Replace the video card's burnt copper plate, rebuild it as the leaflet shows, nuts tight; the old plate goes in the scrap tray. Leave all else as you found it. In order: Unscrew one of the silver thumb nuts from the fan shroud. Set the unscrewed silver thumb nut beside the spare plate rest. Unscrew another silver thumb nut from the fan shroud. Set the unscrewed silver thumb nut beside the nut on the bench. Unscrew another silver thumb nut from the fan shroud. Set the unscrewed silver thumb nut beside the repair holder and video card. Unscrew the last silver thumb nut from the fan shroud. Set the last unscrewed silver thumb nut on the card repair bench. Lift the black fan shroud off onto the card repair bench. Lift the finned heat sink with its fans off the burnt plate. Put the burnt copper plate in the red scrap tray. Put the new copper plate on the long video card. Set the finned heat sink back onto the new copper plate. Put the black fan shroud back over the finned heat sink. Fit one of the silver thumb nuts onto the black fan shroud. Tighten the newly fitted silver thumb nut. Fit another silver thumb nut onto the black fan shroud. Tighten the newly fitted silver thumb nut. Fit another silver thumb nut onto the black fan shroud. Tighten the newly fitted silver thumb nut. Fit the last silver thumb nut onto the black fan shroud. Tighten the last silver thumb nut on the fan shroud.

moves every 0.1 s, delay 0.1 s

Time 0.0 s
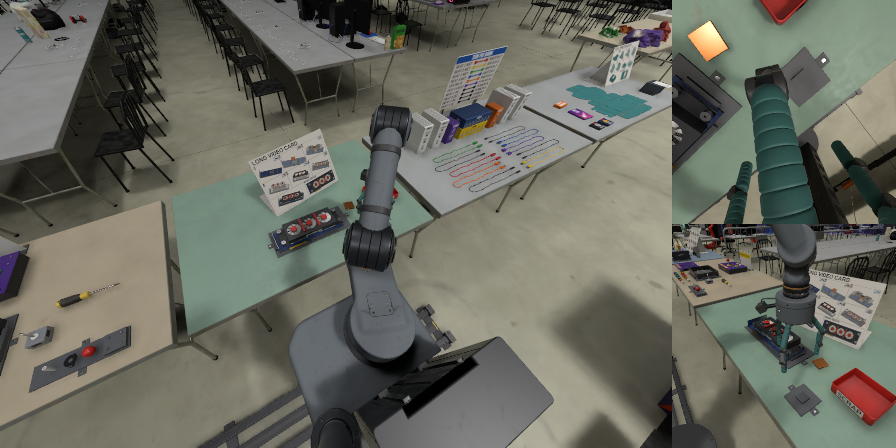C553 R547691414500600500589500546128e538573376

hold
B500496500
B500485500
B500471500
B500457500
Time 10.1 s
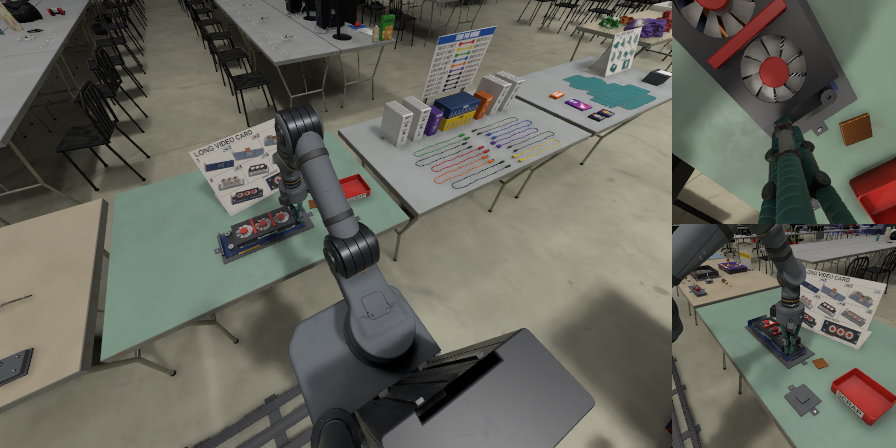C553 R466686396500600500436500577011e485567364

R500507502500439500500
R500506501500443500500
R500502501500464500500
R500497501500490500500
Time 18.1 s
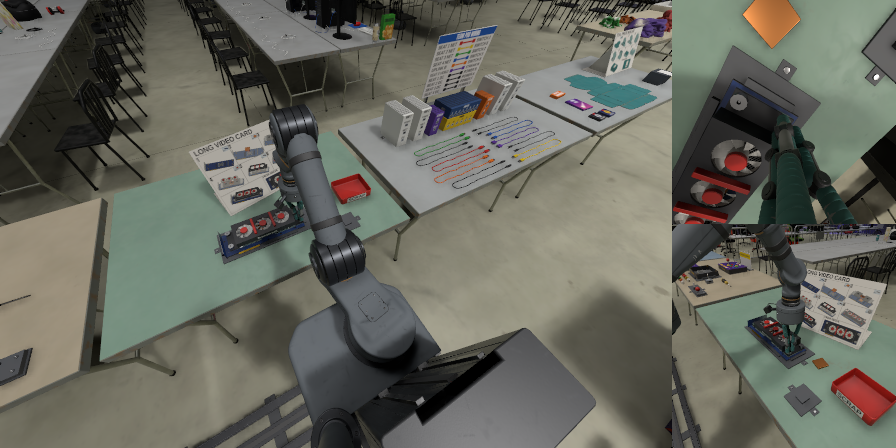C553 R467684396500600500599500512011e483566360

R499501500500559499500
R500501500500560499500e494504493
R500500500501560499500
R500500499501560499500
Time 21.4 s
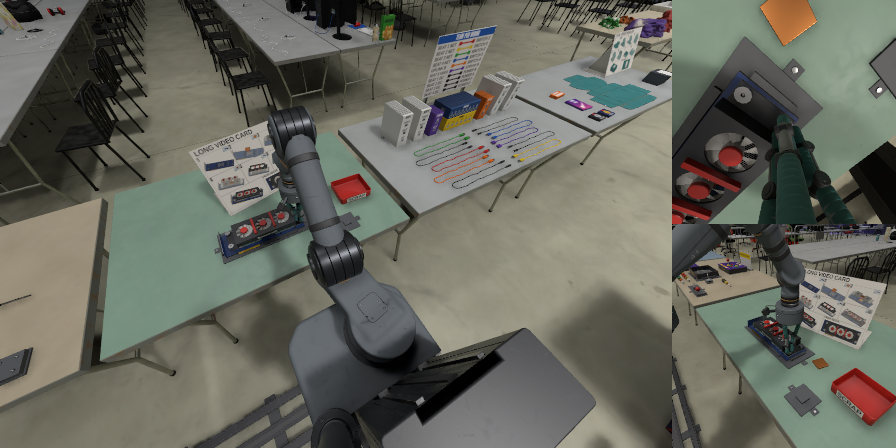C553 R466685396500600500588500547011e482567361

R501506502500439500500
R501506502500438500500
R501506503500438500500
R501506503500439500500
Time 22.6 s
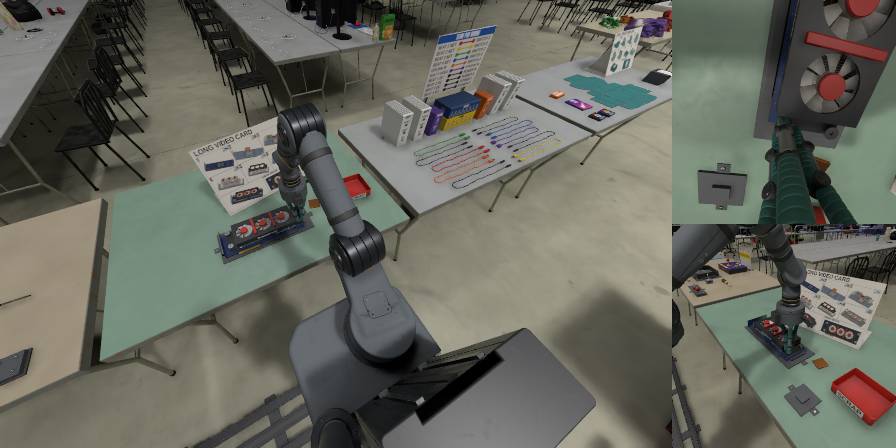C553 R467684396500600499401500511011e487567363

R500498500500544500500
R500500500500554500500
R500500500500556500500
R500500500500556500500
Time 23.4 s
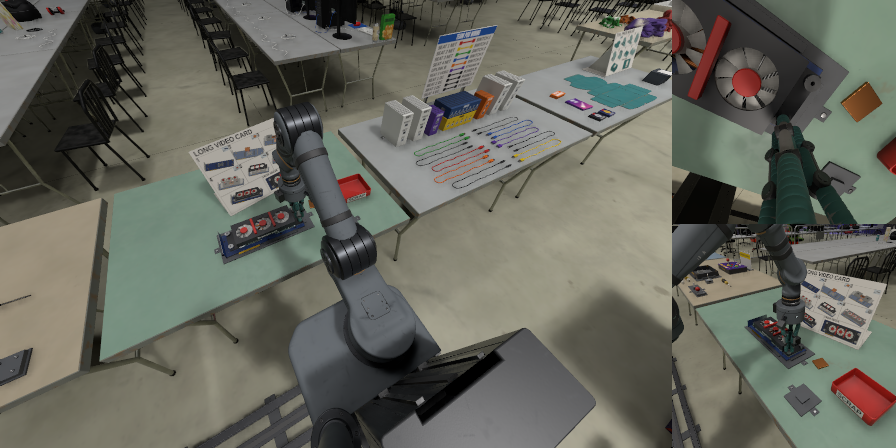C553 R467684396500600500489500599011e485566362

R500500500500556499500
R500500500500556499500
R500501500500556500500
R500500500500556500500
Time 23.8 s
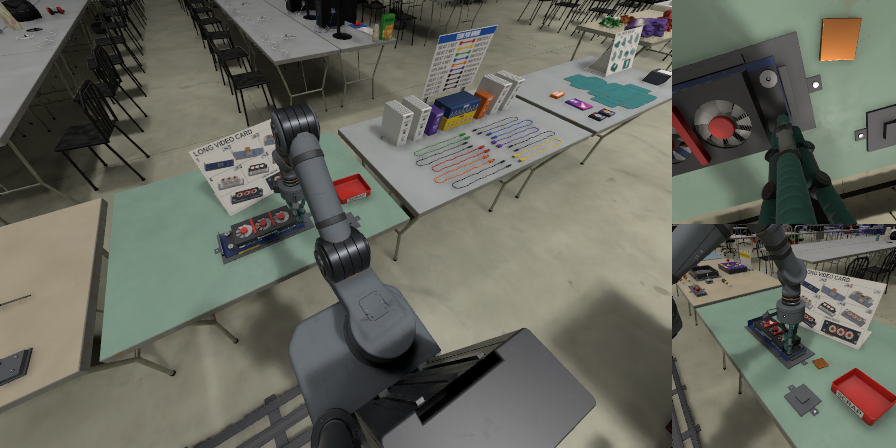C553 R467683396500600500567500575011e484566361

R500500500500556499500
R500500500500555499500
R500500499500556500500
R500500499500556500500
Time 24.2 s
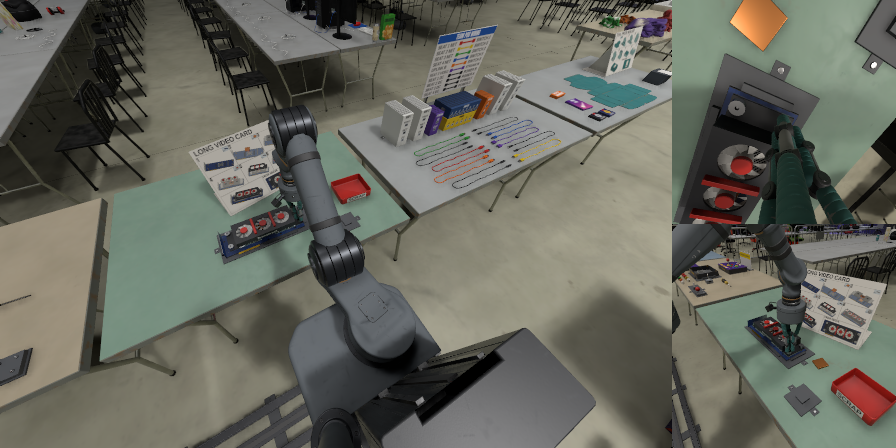C553 R467684396500600500600500501011e482566360

R500501500500552499500
R500505500500532499500
R500509500501508500500
R500506501501477500500
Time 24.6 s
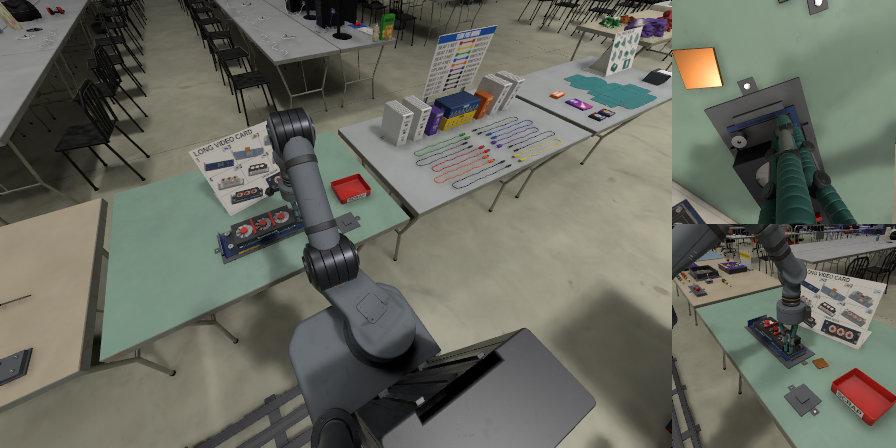C553 R467684396500600499577500436011e481567359

R500506501500452500500
R500506501499441500500
R500506500500439500500
R501506500500439500500
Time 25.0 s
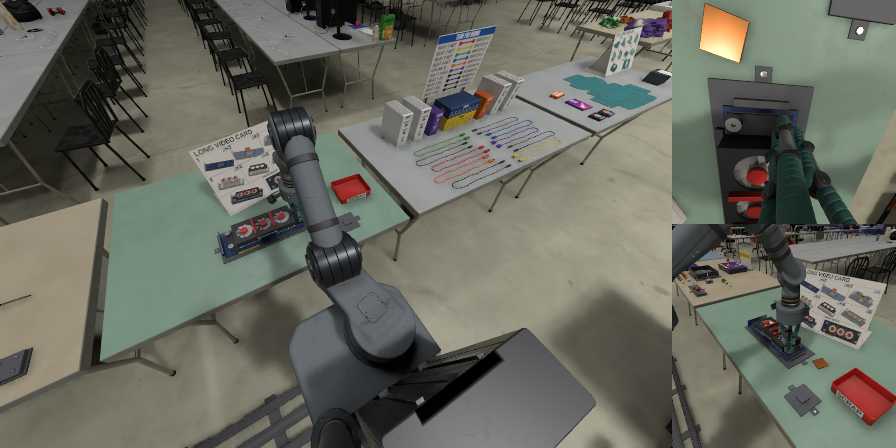C553 R466685396500600500599500486011e482567361

R501506500500439500500
R501506501499439500500
R501506501499439500500
R501506501500439500500
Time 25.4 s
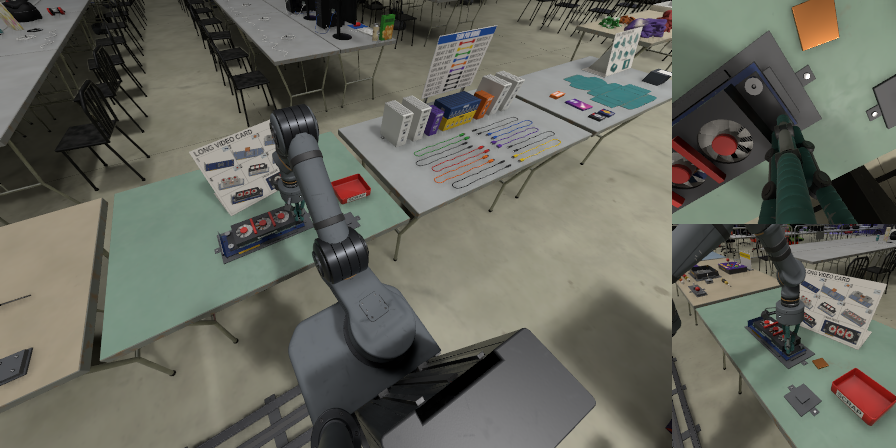C553 R466685396500600500573500569011e483566362

R501505500500443500500
R501501501500464500500
R501498501500486500500
R501497500
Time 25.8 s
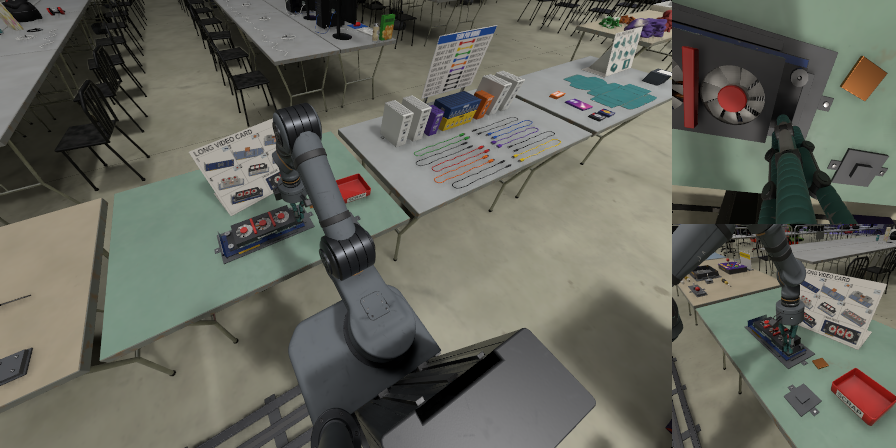C553 R466684396500600500507500600011e485566362

hold
R500499500
hold
R500500501500500500514
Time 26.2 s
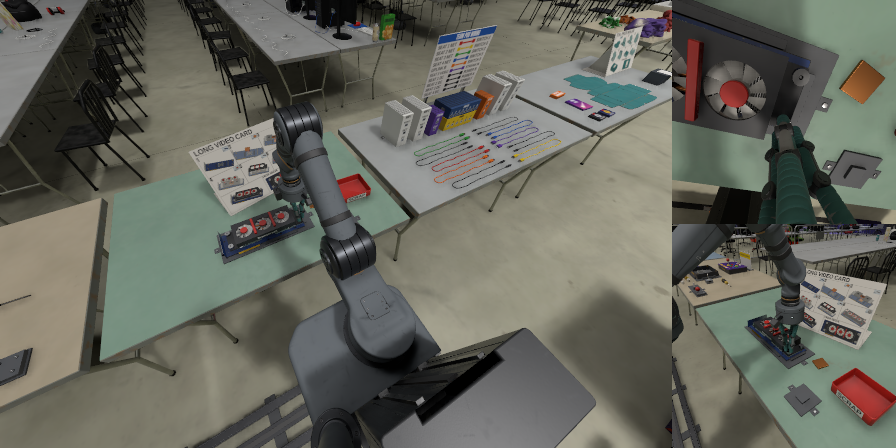C553 R467684396500600500504500600011e485566362

hold
hold
hold
hold
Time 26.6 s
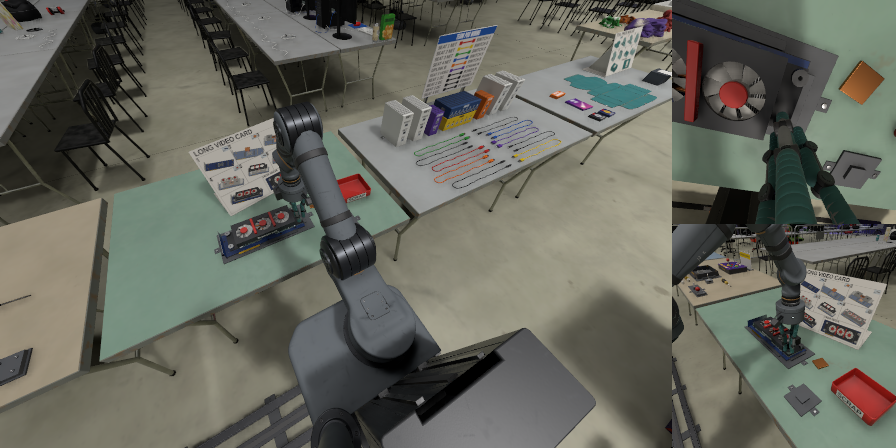C553 R467684396500600500504500600023e485566362

hold
R500501499
R500503499
R500505500
R500506501
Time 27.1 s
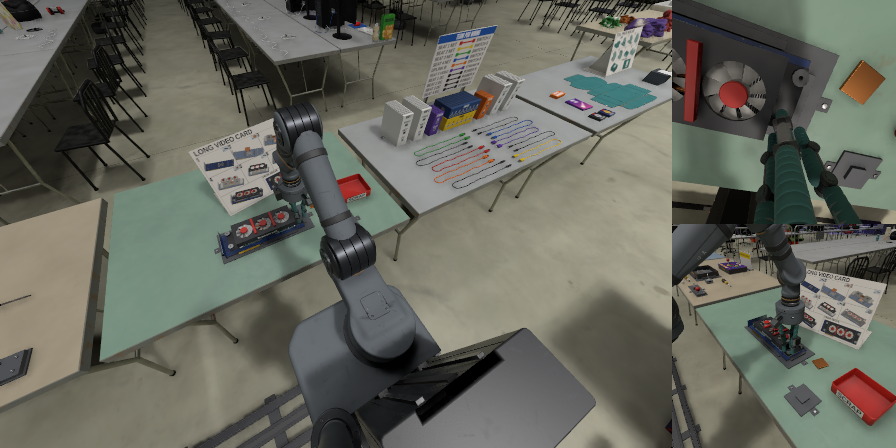C553 R467684396500600500504500600025e485566362

R500506501
R500504500
hold
hold
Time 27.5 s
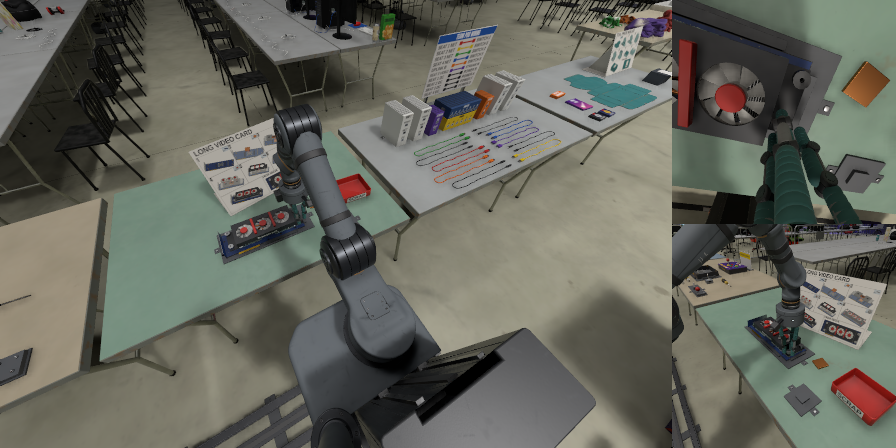C553 R467686396500600500504500600025e485567363

R500500500500500500487
hold
hold
hold
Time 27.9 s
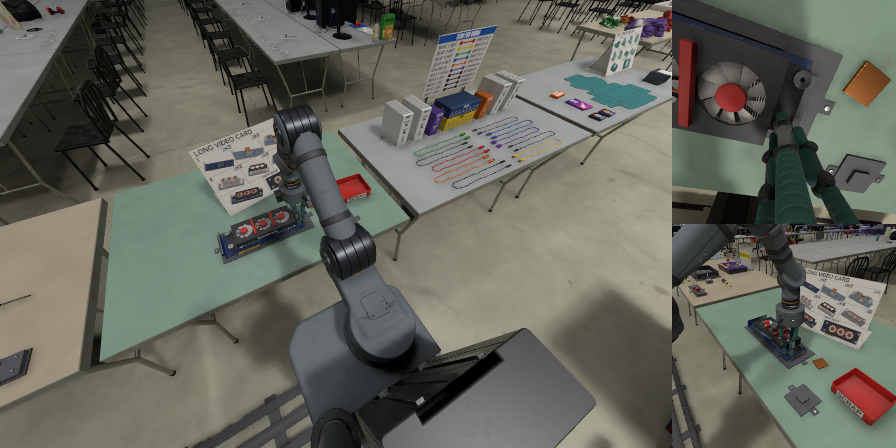C553 R467686396500600500504500600020e485567363

hold
hold
R500500501500500500490
R500497501
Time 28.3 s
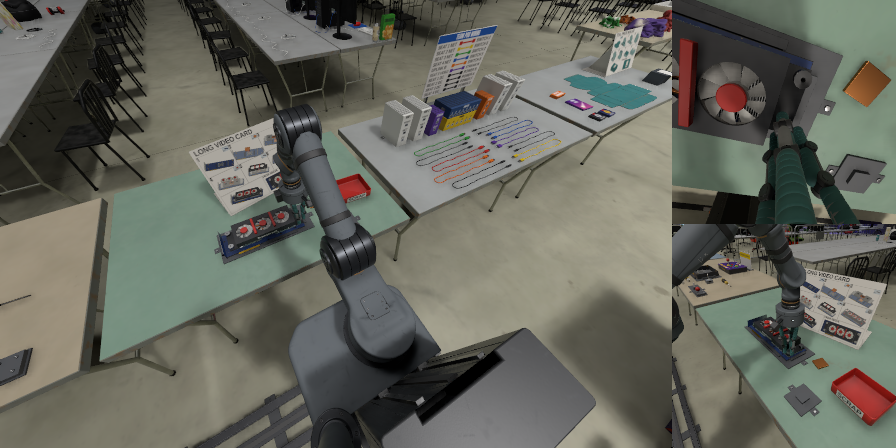C553 R467686396500600500504500600019e485567363

R500495501
R500496500
hold
R500500500
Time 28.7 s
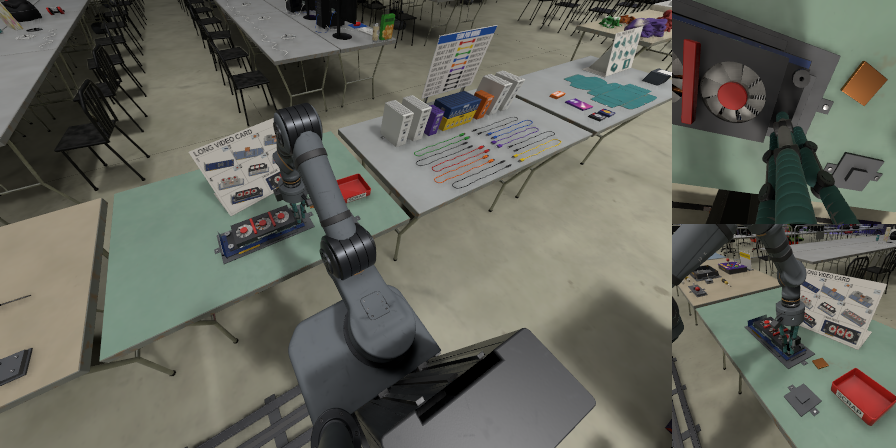C553 R467685396500600500504500600019e485566362

hold
R500499500
R500492500
R501485499500502500500
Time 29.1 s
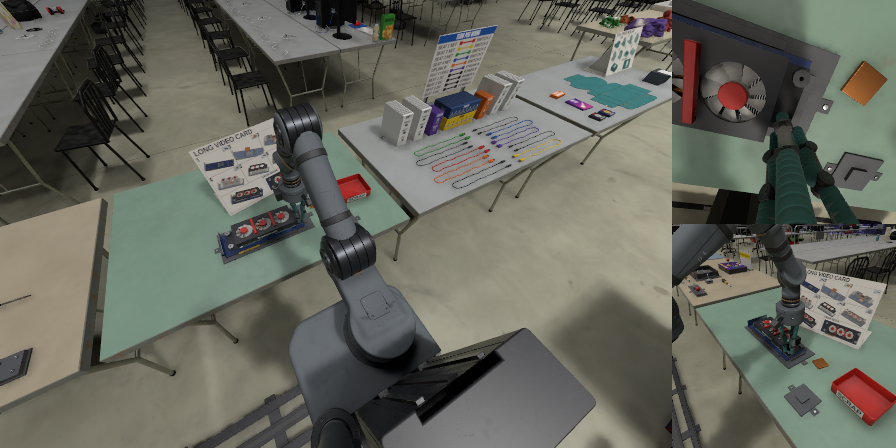C553 R467684396500600500504500600018e485566362

R507479493500511500500
R515477488500522500500e508480483
R523484481499534499500
R528494476499543499500
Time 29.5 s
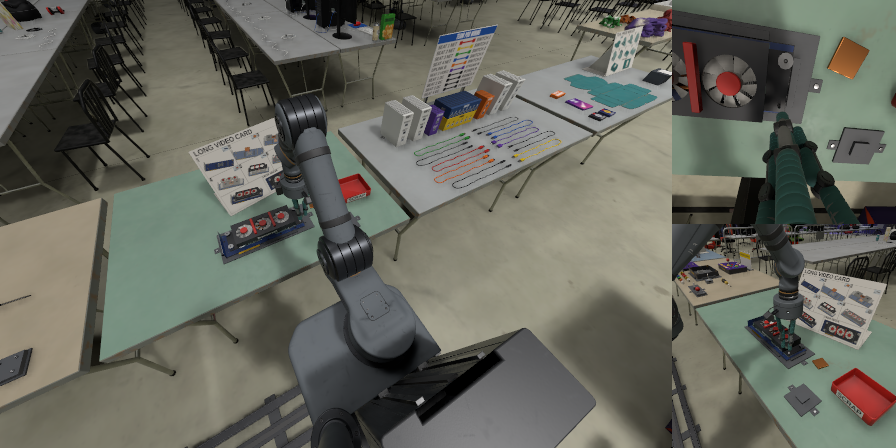C553 R471676393499600501527499596019e488560357

R529500476499546499500
R528502477499547499500
R527505478499547499500
R525508478500548499500
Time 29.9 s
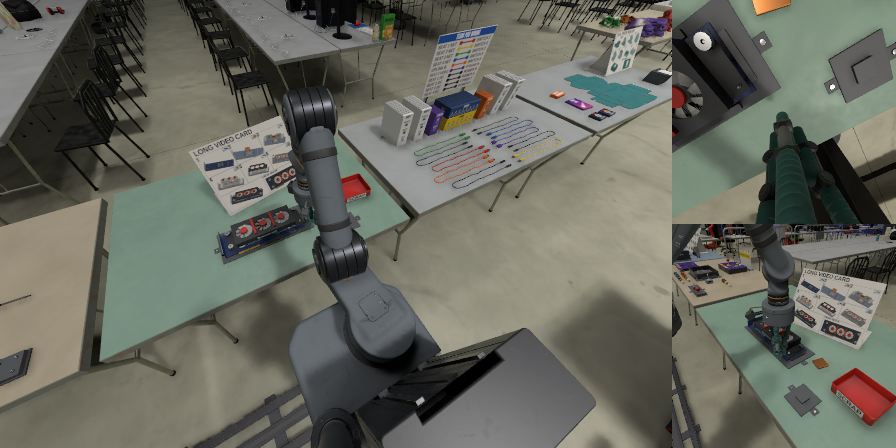C553 R483676382499600500583500556019e493553351

R524514480500547499500
R522521481499546499500
R515528487499542500500
R509531492500535500500
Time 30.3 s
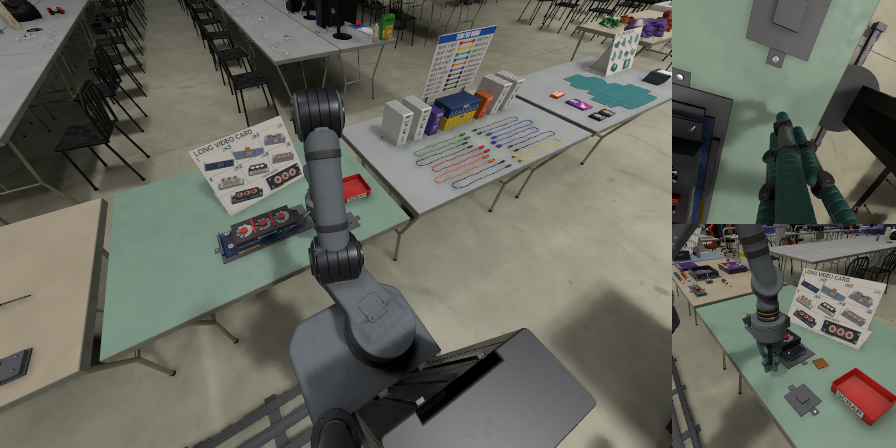C553 R493683374500600500600500490019e497554352

R504526497500522499500
R501518499500511499500
R500510500
R500506500501501500500
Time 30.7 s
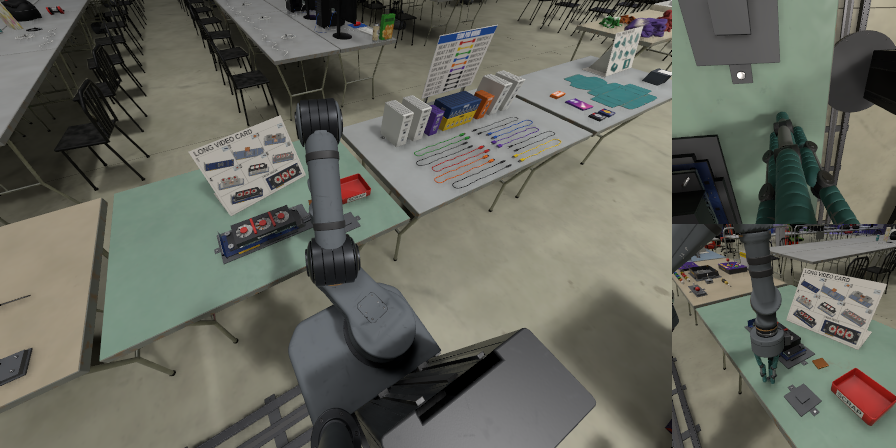C553 R495693372500600499592500462018e497562359

R500503500
hold
hold
R500502500499500500510
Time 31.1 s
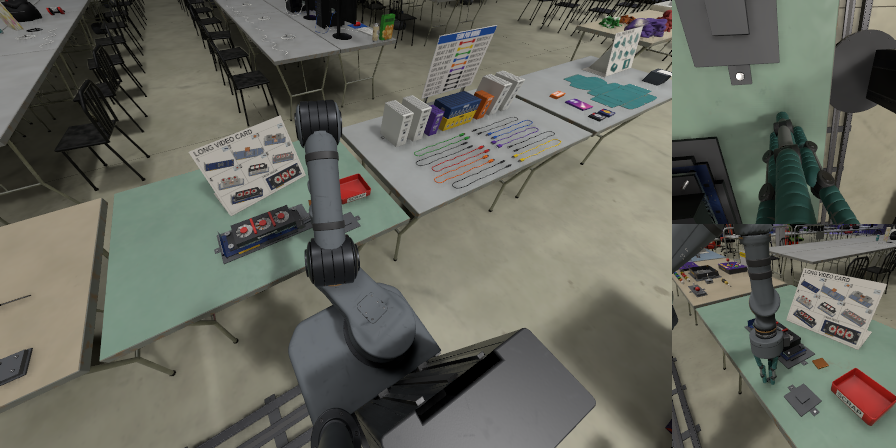C553 R495694373500600500592500461018e496563360

hold
hold
hold
R500495500
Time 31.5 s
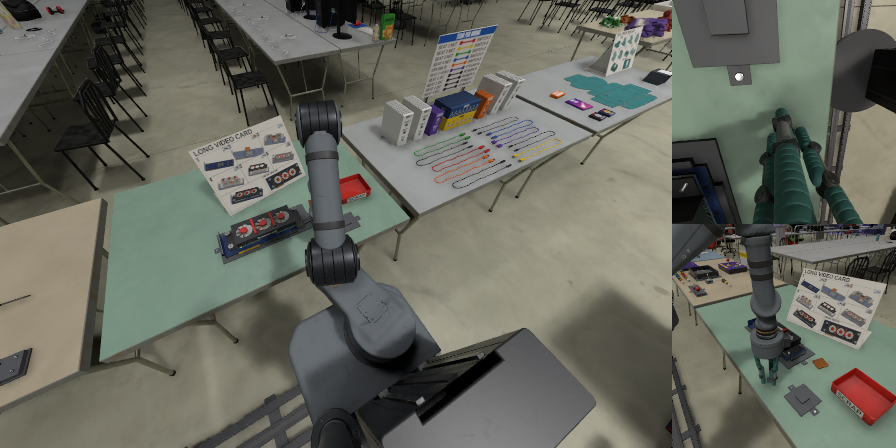C553 R495695373500600500592500461029e496563360

R500488500
R499479501500508500500
R497469503500520500500
R493465507500531500500
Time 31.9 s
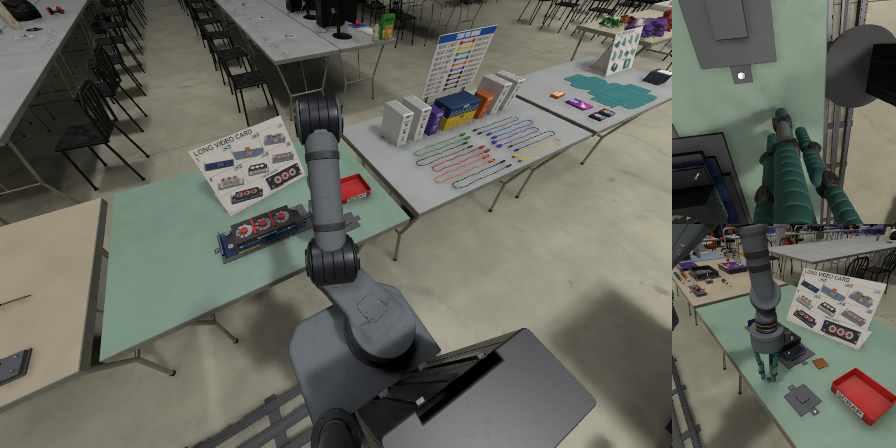C553 R494688373500600500589500453029e497559357

R487465514500540500500
R481470521500546499500
R477479525499548499500
R474487526499548500500
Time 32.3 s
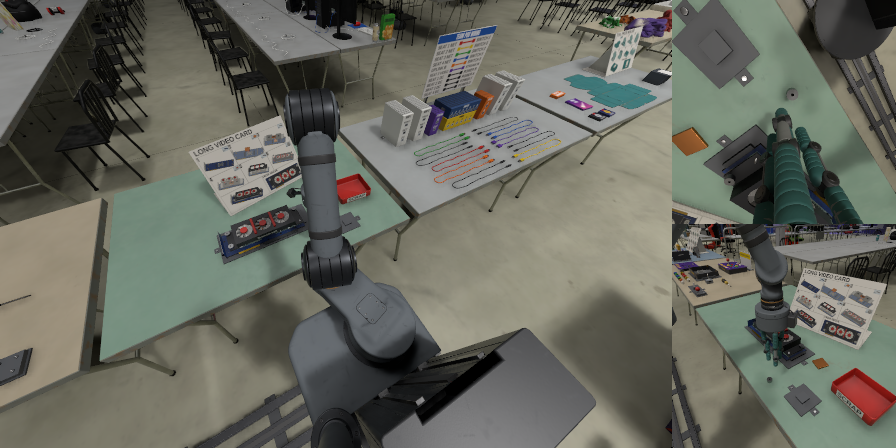C553 R488674380500600500546500411029e495552346

R474494528500548500500
R474498528501547500500
R473500528501547500500
R473500529501547500500
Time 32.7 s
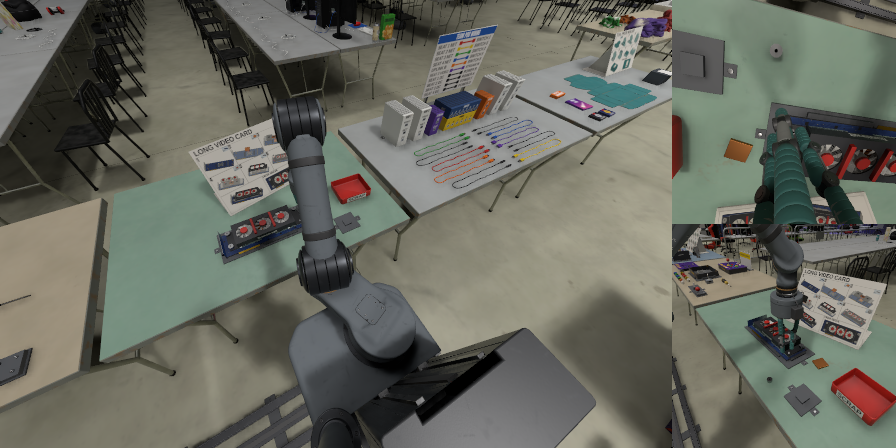C553 R477671392500600500476500403029e488557349

R472500531500547500500
R472500530500544500500
R473501529501538500500
R478500524502528500500
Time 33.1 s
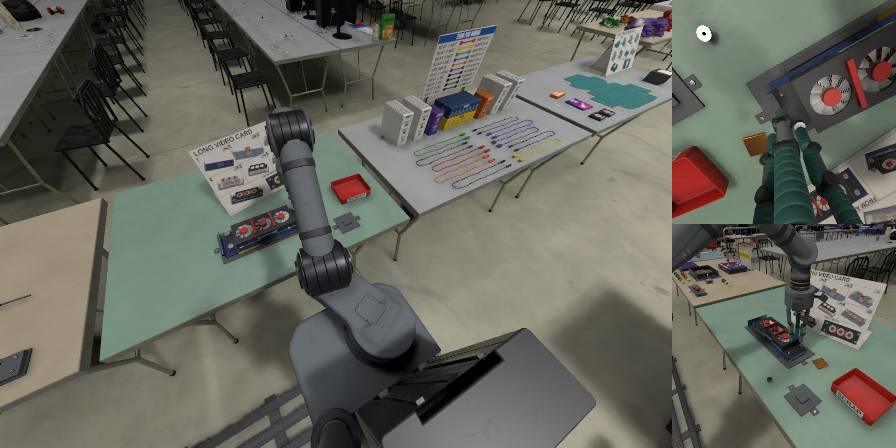C553 R465671404500600499421500439029e481566356

R484500518501519500500
R491500511501511501500
R496500505
hold
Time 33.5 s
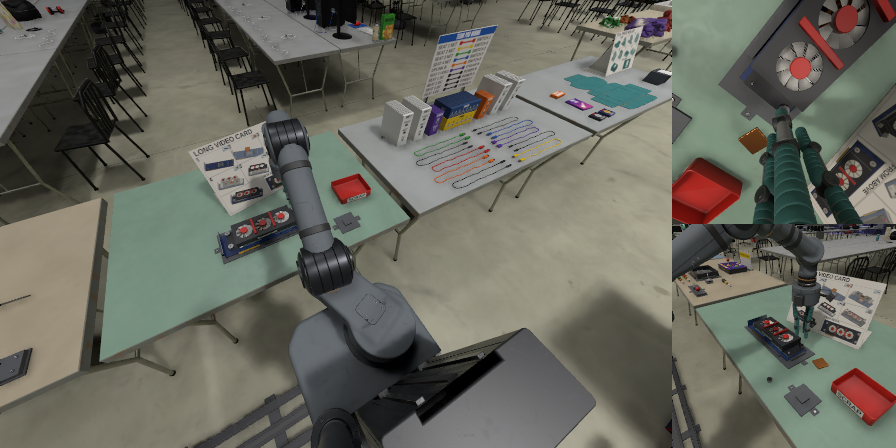C553 R459671411500600500408500461029e478574361

hold
hold
R499508500500500500482
R498515500
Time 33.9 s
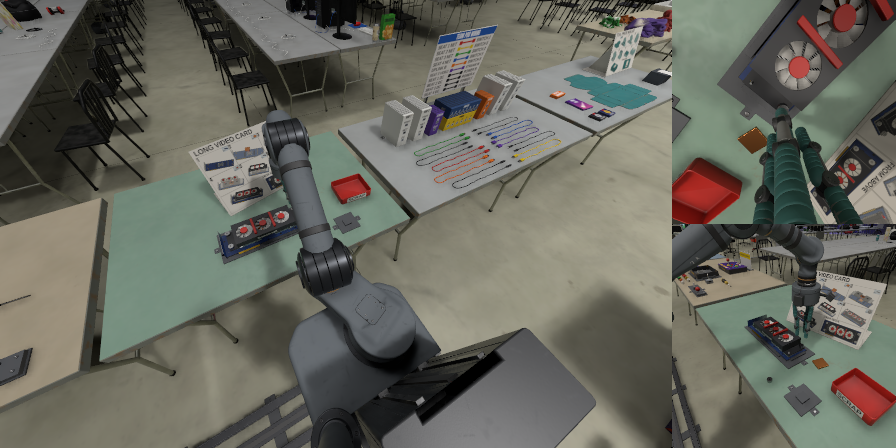C553 R459671411500600500408500461029e478573360

R499521500
R500524500
R500523500
R500518500
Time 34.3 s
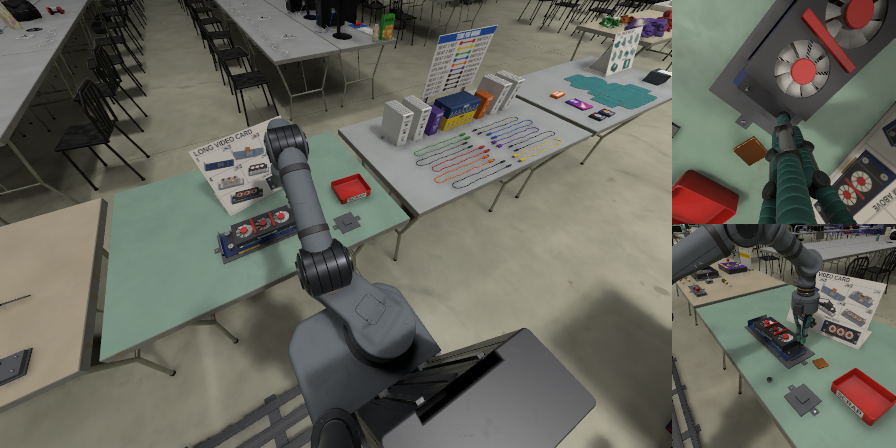C553 R459681411500600500408500461011e477578362

R500512500
R500509500
R500510501
R500514501500496500500
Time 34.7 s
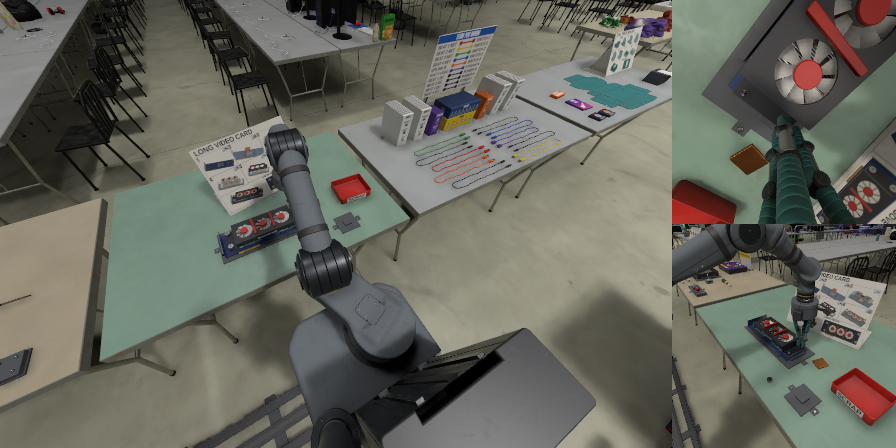C553 R458685411500600500408500461011e476581364

R500515501500475500500
R500515501499452499500
R500515501499441499500
R500515501499439500500
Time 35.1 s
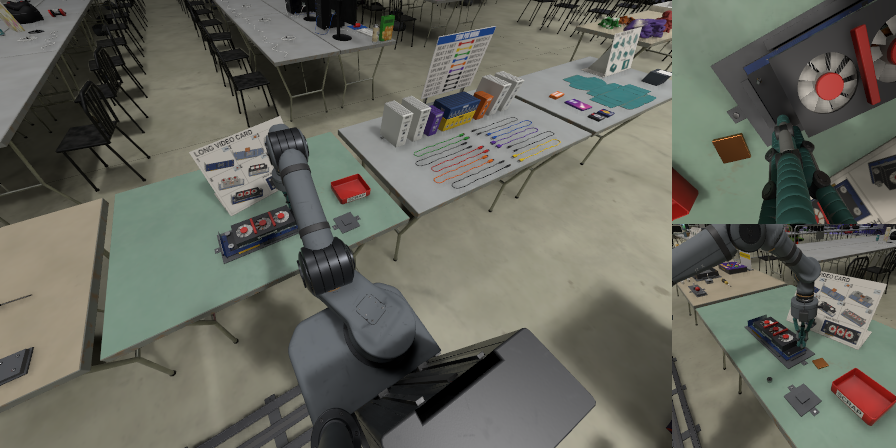C553 R458685412500600500435500424011e476581366

R501514501500439500500
R501513501500439500500
R500512501499439500500
R500511501499439500500
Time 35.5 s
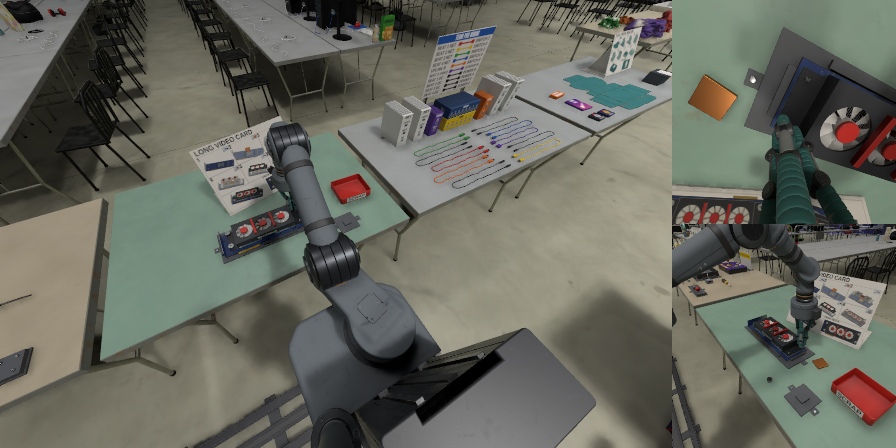C553 R458685412500600501519501402011e477579367

R500509501499439500500
R500508501500439500500
R500508501500439500500
R500508501499440500500
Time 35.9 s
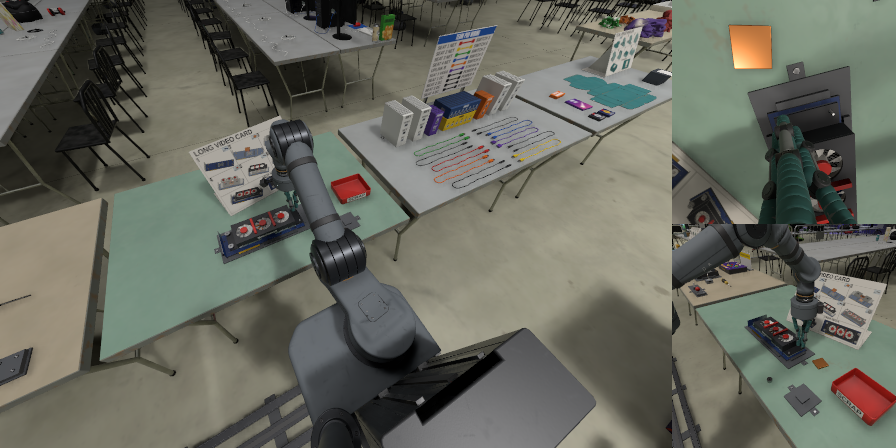C553 R458685411500600501589501454011e479578368

R500508501499440500500
R500508501499439500500
R500508501500439500500
R500508501500439500500
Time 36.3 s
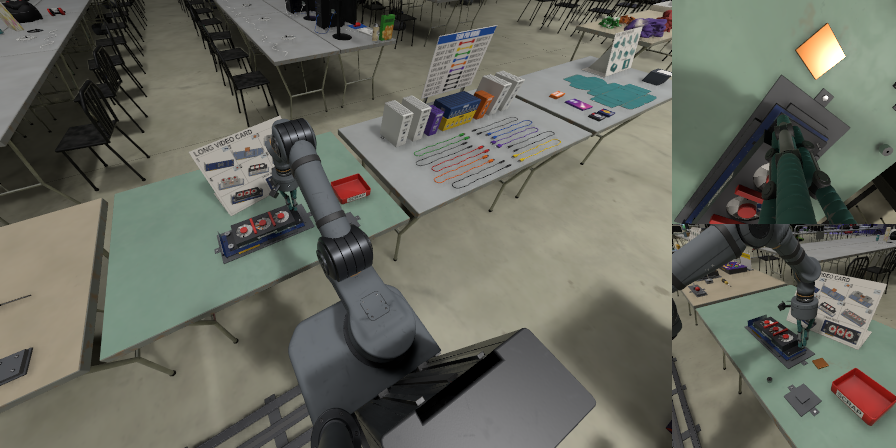C553 R458685411500600500591500540011e480578369

R500508501499439500500
R500508501499439500500
R500508501500440500500
R500508501500439500500
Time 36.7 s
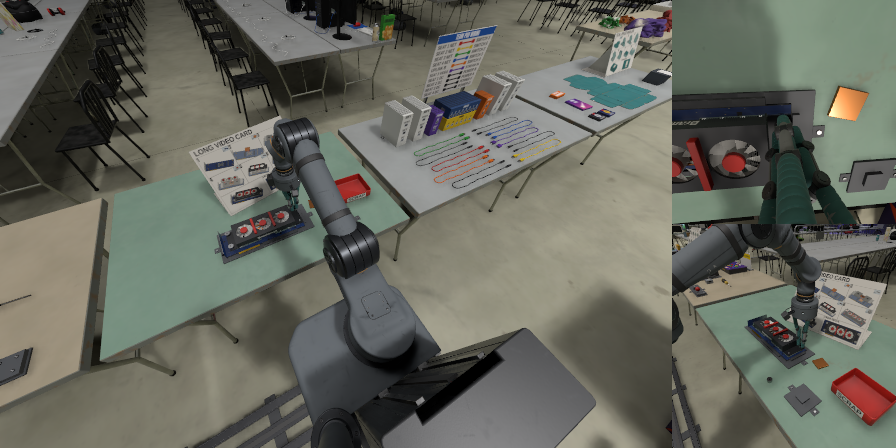C553 R458685411500600500525500597011e482578370

R500508501500439500500
R500508501499439500500
R500508501500440500500
R500508501500440500500
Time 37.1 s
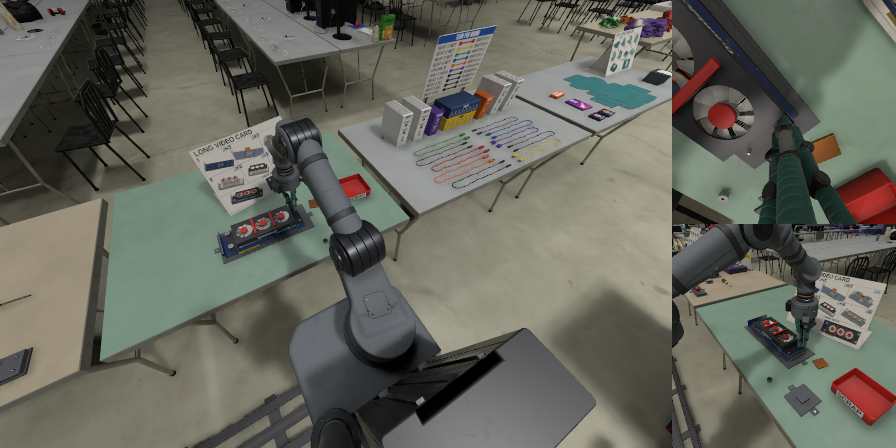C553 R458685412499600500440500580011e484579370

R500508501500439500500
R500507501500443500500
R501502501500464500500
R501498501500491499500
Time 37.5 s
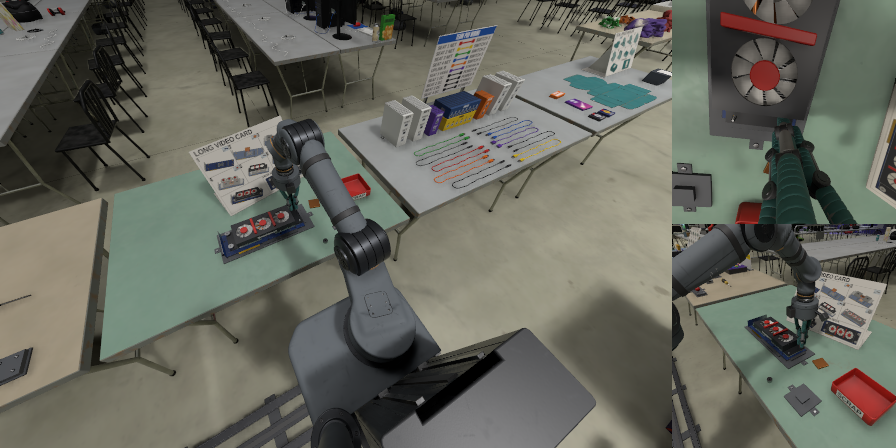C553 R458685411499600500400499510011e485579370

R500497501500521499500
R499497500500544500500
R500499499500554500500
R501500500500555500500
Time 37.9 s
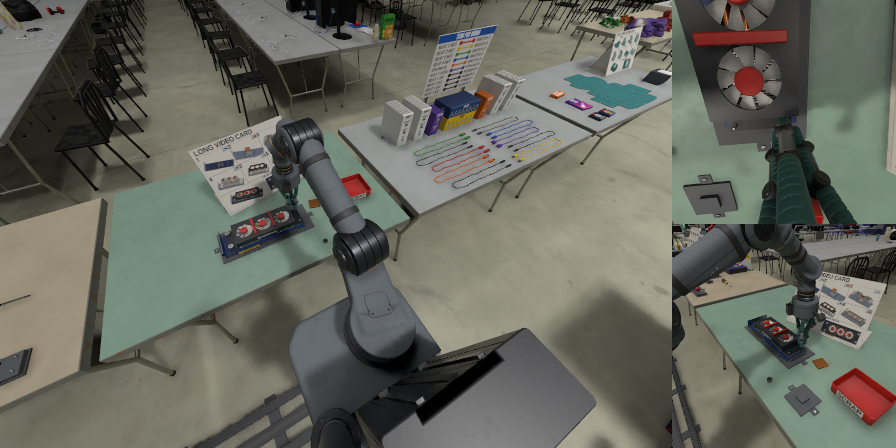C553 R459684411500600500412500547011e485578370

R500501500500556499500
R500501500500556499500
R499500500500555500500
R500500500500556500500
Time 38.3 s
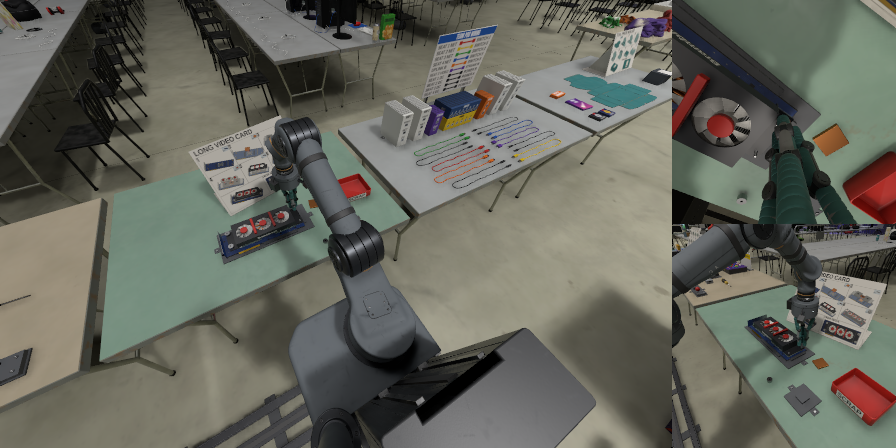C553 R459684411500600500476500597011e484578369

R500500500500556499500
R500500500500556499500
R500500500500555500500
R500500500500555500500
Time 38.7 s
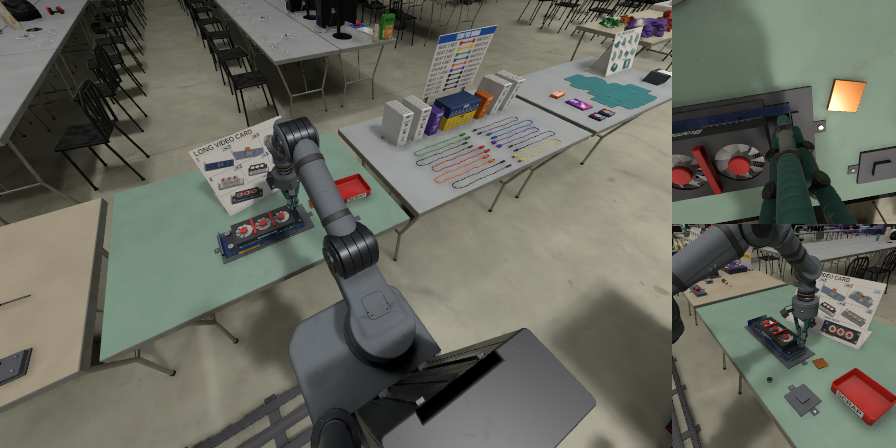C553 R459684411500600500556500583011e482577369

R500500500500556499500
R500500500500556499500
R499500500501555500500
R500500500501556500500
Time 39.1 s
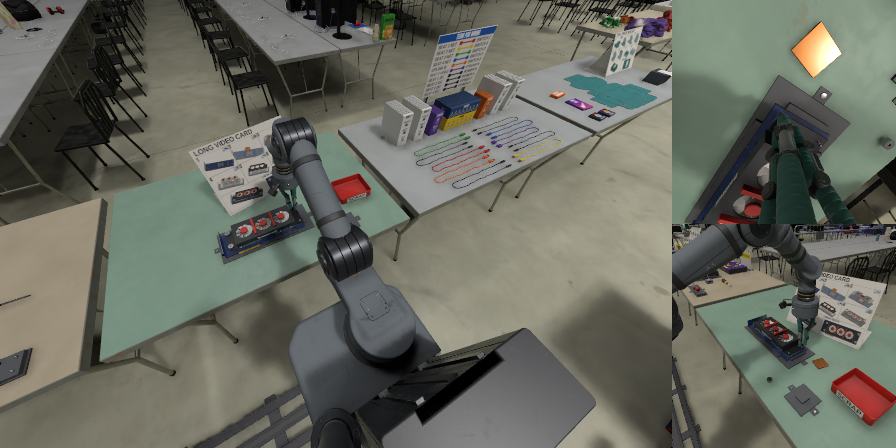C553 R459684411500600500599500514011e481577368

R500500499500556499500
R500500500500555499500
R500501500500555500500
R500500500500556500500
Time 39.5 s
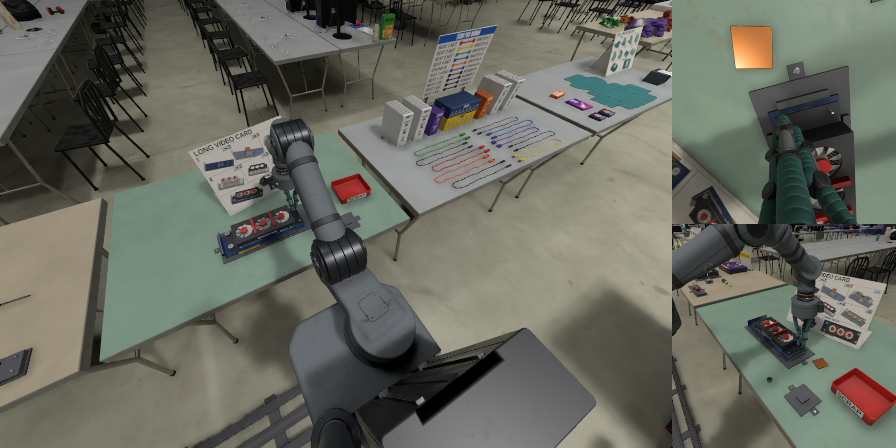C553 R459684411500600500577500436011e480577367

R500500500500556499500
R500500500500556499500
R500501500500556499500
R500500500500556499500
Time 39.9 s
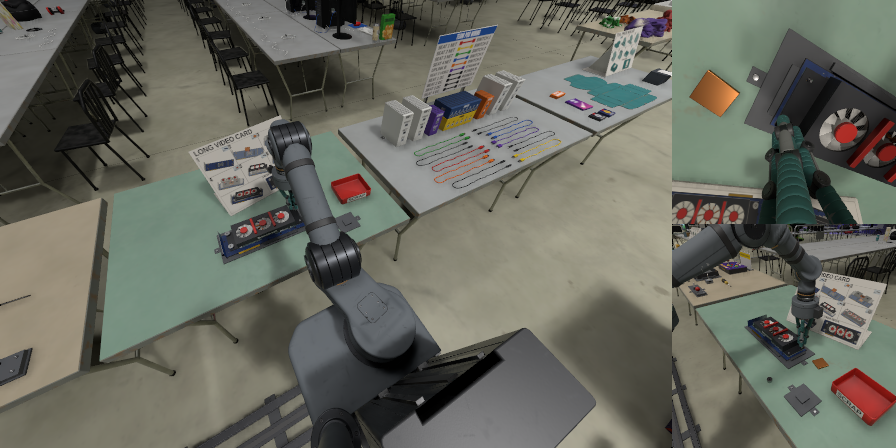C553 R459684411500600500503500400011e478578366

R500500500500555499500
R500500500501555500500
R500500500501555500500
R500501500500552499500
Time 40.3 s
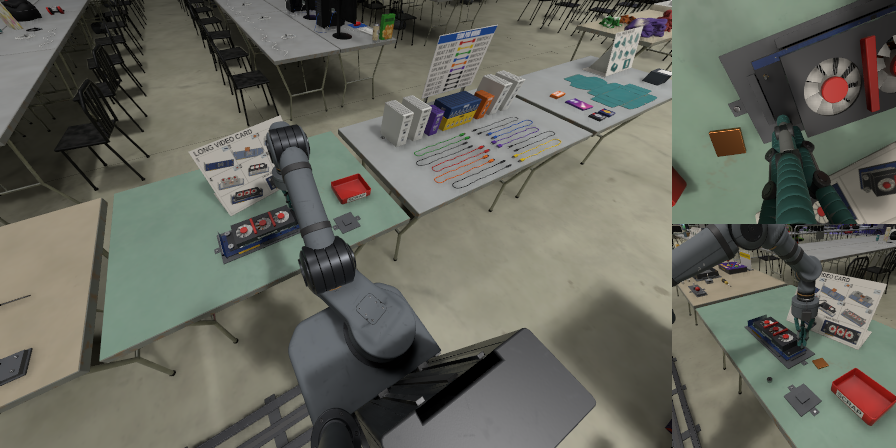C553 R459684411499600500428500430011e477579364

R500505500500533499500
R500509500
hold
R500506500499500500500
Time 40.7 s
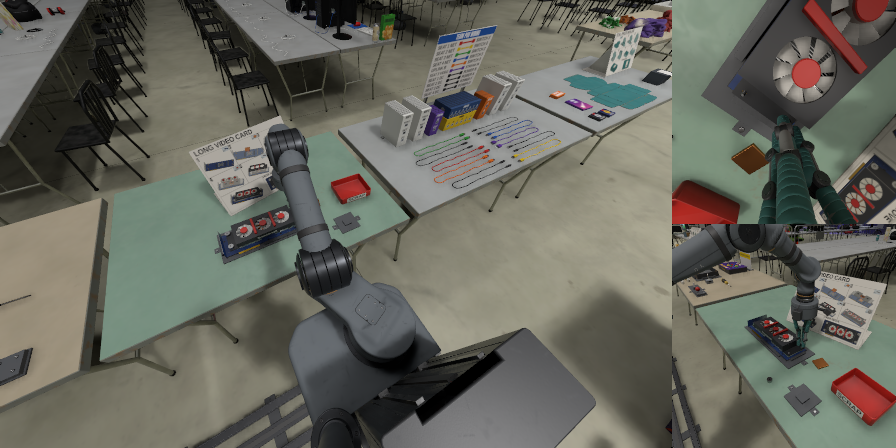C553 R458685412500600501407500464011e476581364

hold
hold
R500506500500474500500
R500506500500449500500
